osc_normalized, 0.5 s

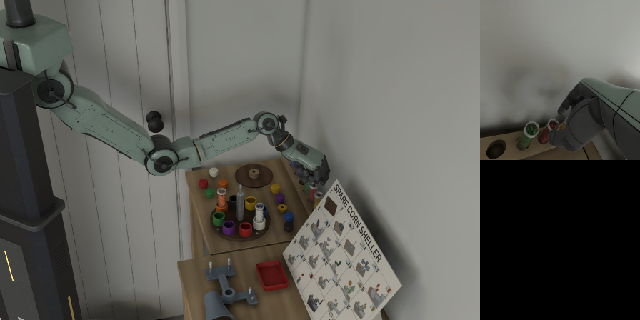R 588 -570 114, 14 -15 -98, 4 -99 15, 22, tips 19 28 148, 20 85 150, 8 52 89, -13 48 80. Base. Camera -1024 -1097 1415, 72 36 -59, 45 -89 1

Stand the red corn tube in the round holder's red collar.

[0.010, -0.009, -0.011, -0.006, -0.002, -0.004, 0.62, 0.000, 0.000, 0.000, 0.000, 0.000, 0.000, 0.000, 0.000, 0.000, 0.000, 0.000, 0.000, 0.000, 0.000, 0.000]
